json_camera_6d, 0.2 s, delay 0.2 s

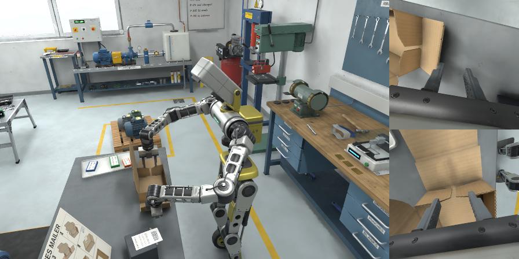R -265 213 1625, 2 89 46, 98 -11 18, 55. L -183 392 1306, -7 60 79, 21 79 -58, 40. Base. Camera 1007, -3 -89 -46
{"right": {"position": [-0.265, 0.213, 1.625], "rotation": [-0.216, -0.441, 0.871, 0.976, -0.115, 0.184], "gripper": 0.055}, "left": {"position": [-0.183, 0.392, 1.306], "rotation": [0.975, -0.122, 0.183, 0.207, 0.789, -0.579], "gripper": 0.040}, "base": [0.000, 0.000, 0.000]}

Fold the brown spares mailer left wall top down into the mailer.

{"right": {"position": [-0.265, 0.222, 1.630], "rotation": [-0.216, -0.443, 0.870, 0.976, -0.126, 0.178], "gripper": 0.057}, "left": {"position": [-0.191, 0.356, 1.319], "rotation": [0.975, -0.129, 0.179, 0.199, 0.868, -0.454], "gripper": 0.096}, "base": [0.000, 0.000, 0.000]}
